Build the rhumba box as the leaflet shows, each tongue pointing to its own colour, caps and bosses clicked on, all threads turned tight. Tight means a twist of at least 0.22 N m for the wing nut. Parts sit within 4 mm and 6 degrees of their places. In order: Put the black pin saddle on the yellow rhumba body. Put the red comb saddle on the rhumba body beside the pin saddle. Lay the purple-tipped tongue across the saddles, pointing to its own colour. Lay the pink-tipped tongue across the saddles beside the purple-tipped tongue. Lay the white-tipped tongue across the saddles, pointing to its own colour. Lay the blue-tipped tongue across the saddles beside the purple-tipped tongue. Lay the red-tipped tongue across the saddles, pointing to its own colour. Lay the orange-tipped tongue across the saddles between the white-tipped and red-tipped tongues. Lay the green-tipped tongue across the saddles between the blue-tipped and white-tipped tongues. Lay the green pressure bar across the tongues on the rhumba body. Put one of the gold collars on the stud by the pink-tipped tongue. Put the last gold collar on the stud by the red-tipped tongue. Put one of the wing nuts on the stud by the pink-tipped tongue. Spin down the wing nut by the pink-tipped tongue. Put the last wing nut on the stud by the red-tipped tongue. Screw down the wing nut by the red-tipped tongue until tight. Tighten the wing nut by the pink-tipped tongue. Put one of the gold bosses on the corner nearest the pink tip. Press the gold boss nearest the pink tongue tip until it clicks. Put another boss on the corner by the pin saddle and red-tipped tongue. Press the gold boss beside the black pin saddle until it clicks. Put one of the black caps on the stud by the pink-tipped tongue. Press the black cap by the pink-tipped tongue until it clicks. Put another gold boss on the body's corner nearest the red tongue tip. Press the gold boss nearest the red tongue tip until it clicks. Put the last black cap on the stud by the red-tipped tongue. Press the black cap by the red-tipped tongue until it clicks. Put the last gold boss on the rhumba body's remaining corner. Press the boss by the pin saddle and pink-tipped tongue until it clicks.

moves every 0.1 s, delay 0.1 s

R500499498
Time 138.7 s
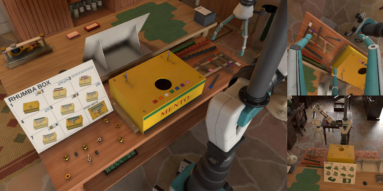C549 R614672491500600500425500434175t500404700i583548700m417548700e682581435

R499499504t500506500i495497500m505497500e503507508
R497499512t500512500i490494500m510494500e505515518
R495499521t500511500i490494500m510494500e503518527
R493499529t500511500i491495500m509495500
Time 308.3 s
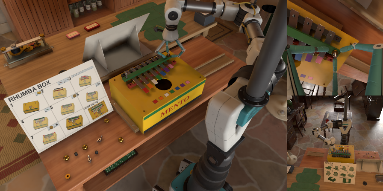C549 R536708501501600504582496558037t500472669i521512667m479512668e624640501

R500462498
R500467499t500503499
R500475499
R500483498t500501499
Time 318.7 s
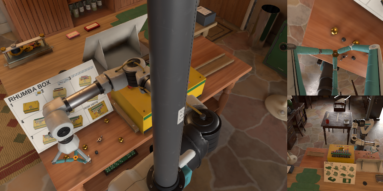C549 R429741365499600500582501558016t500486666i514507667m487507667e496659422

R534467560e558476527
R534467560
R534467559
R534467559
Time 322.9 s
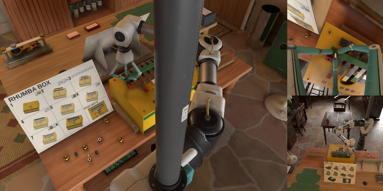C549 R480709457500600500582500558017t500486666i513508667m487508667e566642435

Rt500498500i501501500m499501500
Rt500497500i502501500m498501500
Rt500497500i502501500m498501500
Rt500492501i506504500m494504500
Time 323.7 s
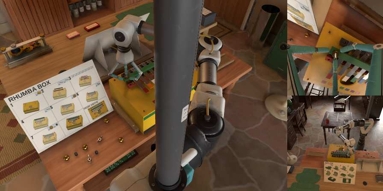C549 R480709457500600500582500558036t500475667i521512667m480512667e566642435

R500487498
R500478498
R500471498
R500471499
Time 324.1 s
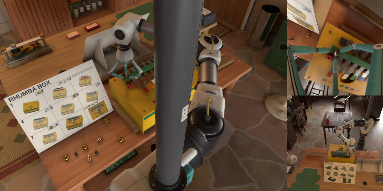C549 R480707457500600500582500558034t500477667i520512667m480512667e566641435

R500475499
R500483499
hold
hold
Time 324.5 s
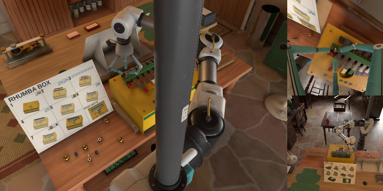C549 R480699457500600500582500558034t500477667i520512667m480512667e565639435

hold
hold
Rt500500501i500500501m500500501
Rt500491510i507504510m493504510
Rt500468526i526514526m474514526
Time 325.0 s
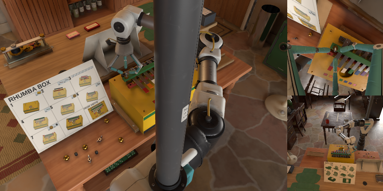C549 R480698458500600500582500558036t500476668i521512669m479512669e565638435

Rt500445529i547527529m453527529
Rt500448518i550529518m450529518
hold
Rt500485499i513507499m487507499
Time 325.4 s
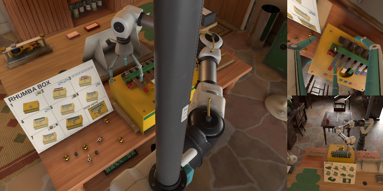C549 R480698458500600500582500558163t500413700i577545700m423545700e565638435

Rt500493499m497502499
hold
R500497498t500504500i497499500m503499500
R500490498t500510500i492496500m508495500
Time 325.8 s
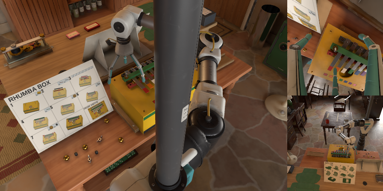C549 R480698457500600500582500558175t500404699i583548699m417548699e565638435

R499482496t500512500i489494500m510494500
R496479490t500512500i490494500m510494500e498491500
R492482484t500512500i490494500m510494500
R490490478500501500500t500512500i490494500m510494500
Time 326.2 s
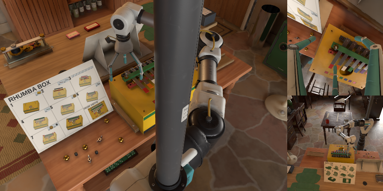C549 R479694456500600500582500557147t500421700i570540700m430540700e565637435

R488499475t500512500i490494500m510494500
R488505474t500512500i490494500m510494500
R488509473500501500500t500512500i490494500m510494500
R488511473500502500500t500512500i490494500m510494500
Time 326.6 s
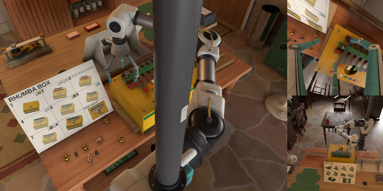C549 R476693450500600500582500557119t500435700i558533699m442534700e563636435

R487512473t500512500i490494500m510494500
R487512473500502500500t500512500i489494500m510494500
R487511473t500512500i490494500m510494500
R488511473t500512500i490494500m510494500
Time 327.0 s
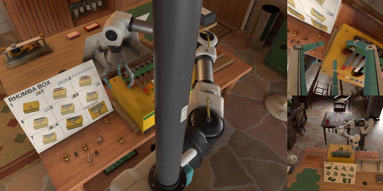C549 R472697441500600500583500555084t500454700i543525699m457525700e560637436

R488511473500501500500t500512500i490494500m510494500
R488511473500502500500t500512500i490494500m510494500
R487512473t500512500i490494500m511494500
R488511474500502500500t500505500i490494500m511494500
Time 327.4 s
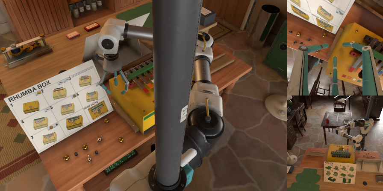C549 R468701433500600500584500554053t500470700i530517700m470517700e557639436

R488511474t500503500i495498500m505498500e488501501
R487511473500501500500i499500500m501500500e487501501
R487511473500502500500t500509498i491495498m509495498
R487512473t500501500i498499500m502499500
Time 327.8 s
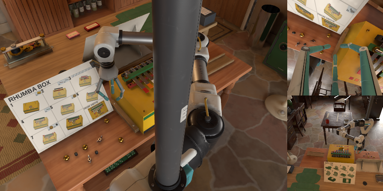C549 R465705427500600500585500553039t500475700i523514700m477514700e552639437

R488512473
R488512473499501500500
R488511473499501500500
R488511473500502500500
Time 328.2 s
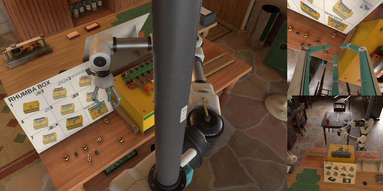C549 R461709417500600500586500551035t500476700i521512699m479512699e547641437

R488511473
R488511473500502500500
R487512473
R487512474500502500500
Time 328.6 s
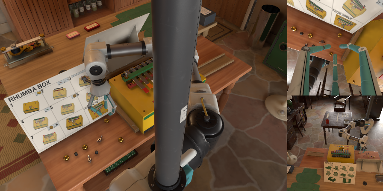C549 R457712410500600500587499550035t500476700i521512699m479512699e541642437

R487512474
R488511474
R488511473500501501500
R488512474500502501500
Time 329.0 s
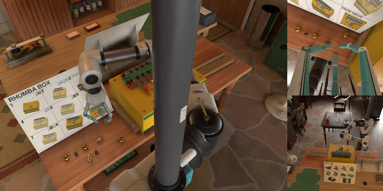C549 R453717402501600500588499548035t500476700i521512699m479512699e534644436

R489514475
R490518479
R493522484
R496526490
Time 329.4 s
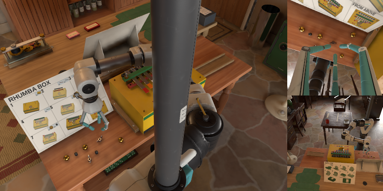C549 R449722395500600500588500547035t500476700i521512699m479512699e528647436

R498528494e498512499
R499529497
R500529499
R500526499
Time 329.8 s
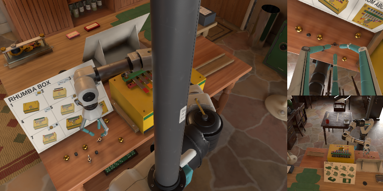C549 R449731393500600500588500547035t500476700i521512699m479512699e526651435

R501521499
R500513499
R500507498
hold
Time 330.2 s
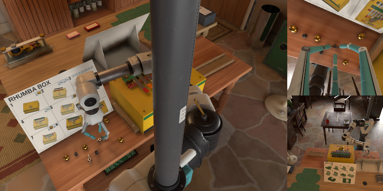C549 R449738393500600500588500547035t500476700i521512699m479512699e526654435

hold
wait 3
R500505499
R500511498500501500500
R500517498
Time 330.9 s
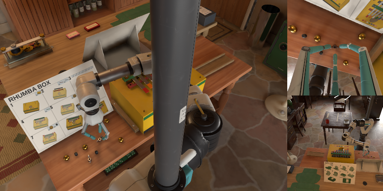C549 R449738393500600500588500547035t500476700i521512699m479512699e526655435

R499518498
R499516498
R499512499
R500507499
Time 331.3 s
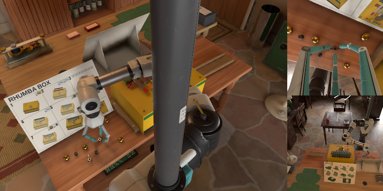C549 R449744393500600500589500546035t500476700i521512699m479512699e526658434

hold
hold
hold
hold
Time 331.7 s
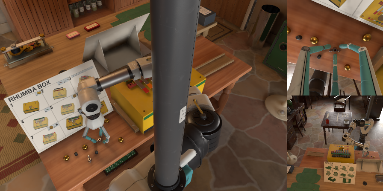C549 R449746393500600500589500546035t500476700i521512699m479512699e526659434

Rt500505500i496497500m504497500
hold
Rt500505500i496497500m504497500
Rt500505500i496498500m504498500
Rt500505500i496498500m504498500
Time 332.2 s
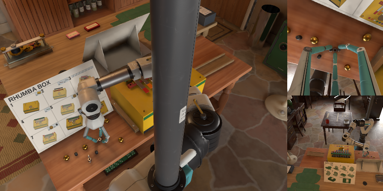C549 R449746393500600500589500546024t500482700i516509699m484509699e526659434

Rt500505500i496498500m504498500
Rt500505500i496498500m504497500
Rt500505500i496498500m504497500
Rt500500499i496498500m500499500
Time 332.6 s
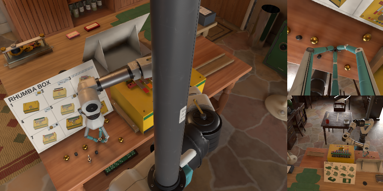C549 R449746393500600500589500546014t500488700i512507700m487508700e526659434

Rt500502499i499499499m502499499
Rt500508497i492495496m509494496
Rt500515495i485492493m517490493
Rt500518493i479488491m522487490
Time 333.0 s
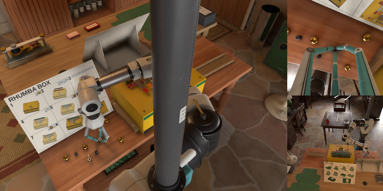C549 R449746393500600500589500546012t500489699i511506699m488507699e526659434

hold
Rt500515494m521488491
Rt500515495
hold
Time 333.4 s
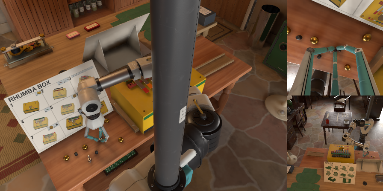C549 R449746393500600500589500546009t500491698i510506699m489506699e526659434

hold
R500489499
R500476499
R500458499
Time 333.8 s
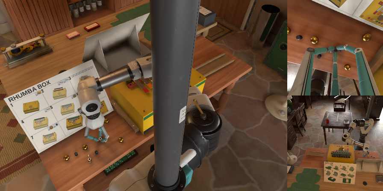C549 R449746393500600500589500546009t500491699i510506699m489506699e526659434

R501444500
R505434504500501499500
R509429510e515464505
R518431520500502499500
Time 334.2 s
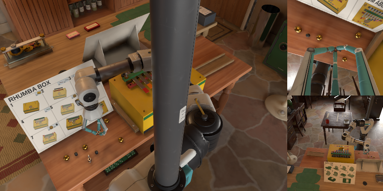C549 R449728394500600500589500546009t500491699i510506699m489506699e527652435

R524435529500503500500
R533445538500505500500
R539455545499506500500
R544467551499507500500
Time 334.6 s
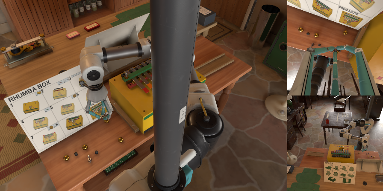C549 R455711401500600500590500543009t500491699i510506699m489506699e537642437

R546476555499507500500i478488490m521489491
R548483557500507500500
R548486558500507500500e562496491
R549488559500507500500e557498489
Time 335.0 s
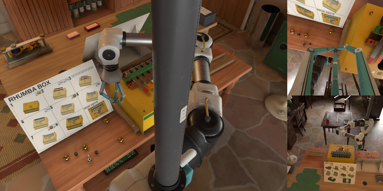C549 R471701421499600499593501536009t500491699i510506699m490507699e556639436

R549488558500507500500e554497487
R549488558500507500500e547502487
R549488558500507500500e544502486
R549488558500507500500e537502487
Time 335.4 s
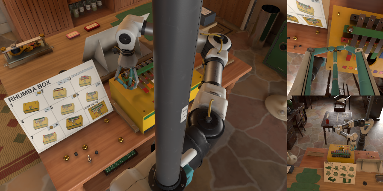C549 R486698439498600498596502528009t500491699i510506699m490507699e573639433

R549488559500507500500e533500487
R549488558500507500500
R549488558500507500500
R549488558500507500500
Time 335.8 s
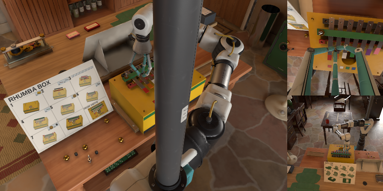C549 R501695458498600497598503521009t500491699i510506699m490507699e584639429

R549489558500507500500
R549488558500508500500
R549488558500508500500
R549488558500507500500
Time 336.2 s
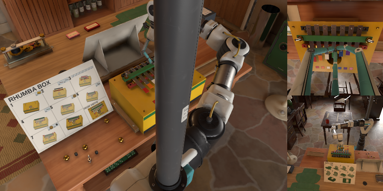C549 R516691477497600496599504513009t500491699i510506699m490507699e588639427

R548489556500507500500
R543491551500506500500
R536495543500505500500
R525502529
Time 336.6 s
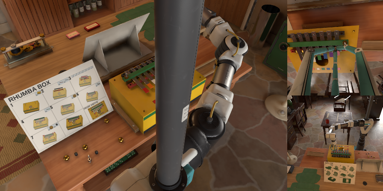C549 R529689493496600495600504506009t500491699i510506699m490507699e586638428

R515507516501502500500
R507507506
Rt500514495i478489490m521489491e500499500
hold
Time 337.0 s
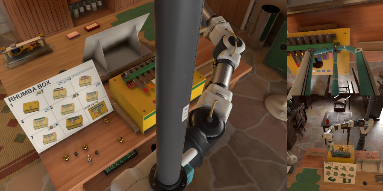C549 R536691501496600496600504503009t500491699i510506699m490507699e584638429

hold
hold
R499499498
hold
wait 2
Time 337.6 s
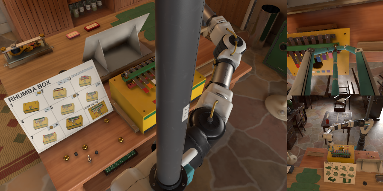C549 R536691501496600496600504503009t500491699i510506699m490507699e585637428

hold
R499498497
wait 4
R499502497501500499500
R499506497
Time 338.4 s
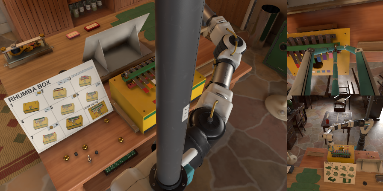C549 R536691501496600496600504503009t500491699i510506699m490507699e585637428

R499511497
R500514497501500499500i477490490
R501515498
R501517498
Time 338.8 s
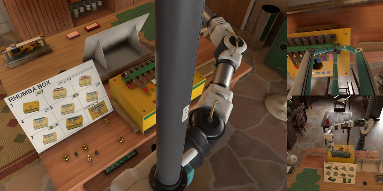C549 R535693501496600497600504503009t500491699i510506698m489507699e586638428

R501517499t500516494i480488492m520488491
hold
hold
Ri485497495m522490491
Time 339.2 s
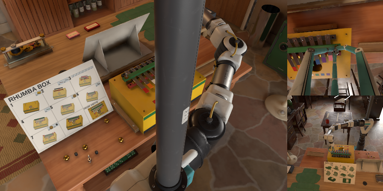C549 R535697501497600498600503504003t500494698i507501696m490503698e586639428

Ri485495495m515497495
hold
Rt500493503i501506503m499507504
Ri498504503m501506503
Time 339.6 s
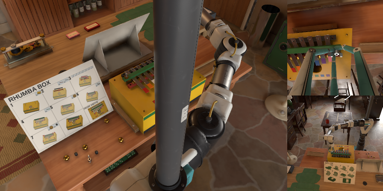C549 R535698501497600497600503504000t500497697i507499697m494497696e586639428

Rm504505502
R501498498t500500501i497503499m503501499
Rt500508498i490498496m510497496
Rt500514495i482494492m518492492
